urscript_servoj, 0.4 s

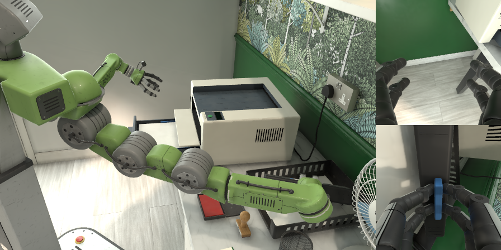R joints 75 66 7 20 91 -108 -57, 450 -771 94, 82 16 -55, 51 22 83, 5, tips 18 -10 147, 18 11 146, -18 10 146, -18 -12 147. L joints 9 42 22 45 82 -99 60, 767 104 99, 44 -72 -54, -85 -53 0, 100, tips 18 58 147, 18 -58 147, -18 -57 147, -18 58 147. Torso joints 483. Camera -368 -858 791, 70 47 -53, 56 -83 0
servoj([1.3125, 1.1601, 0.1230, 0.3571, 1.5911, -1.8870, -0.9957]) # right
rq_move(244) # right
set_thumb([0.018, -0.010, 0.147]) # right
set_index([0.018, 0.011, 0.146]) # right
set_middle([-0.018, 0.010, 0.146]) # right
set_ring([-0.018, -0.012, 0.147]) # right
servoj([0.1549, 0.7413, 0.3813, 0.7940, 1.4353, -1.7319, 1.0397]) # left
rq_move(53) # left
set_thumb([0.018, 0.058, 0.147]) # left
set_index([0.018, -0.058, 0.147]) # left
set_middle([-0.018, -0.057, 0.147]) # left
set_ring([-0.018, 0.058, 0.147]) # left
set_torso([0.483])

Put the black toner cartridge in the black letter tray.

servoj([1.3154, 1.1579, 0.1203, 0.3620, 1.5521, -1.8902, -1.0014]) # right
rq_move(239) # right
set_thumb([0.018, -0.012, 0.148]) # right
set_index([0.018, 0.013, 0.146]) # right
set_middle([-0.018, 0.012, 0.146]) # right
set_ring([-0.018, -0.013, 0.147]) # right
servoj([0.1549, 0.7403, 0.3818, 0.7949, 1.4352, -1.7319, 1.0397]) # left
rq_move(54) # left
set_ring([-0.018, 0.057, 0.148]) # left
